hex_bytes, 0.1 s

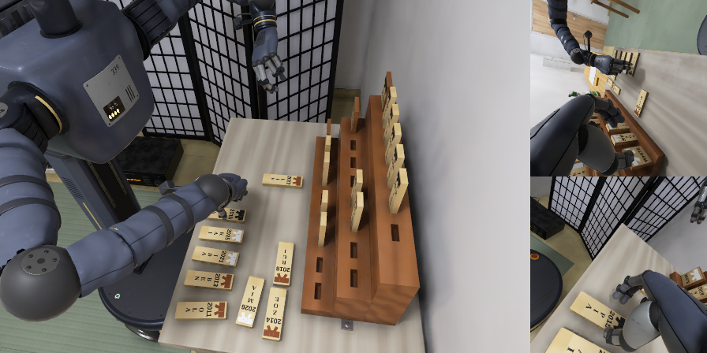R -134 737 544, -1 100 3, 16 -2 99, 44, tips 15 17 124, 24 76 125, 7 76 125, -10 40 66, -21 39 59. L 5 588 847, 48 84 -24, 45 0 89, 44, tips 15 -17 124, 24 -76 125, 7 -76 125, -9 -40 66, -21 -39 59. Base. Camera 1585, -4 76 65, 100 5 0

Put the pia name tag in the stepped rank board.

7FD7FA86781B8008008C78008008008008008008008008008008008008008008008008008008008008008AE800800800800800800800800800800800800800800800800800800
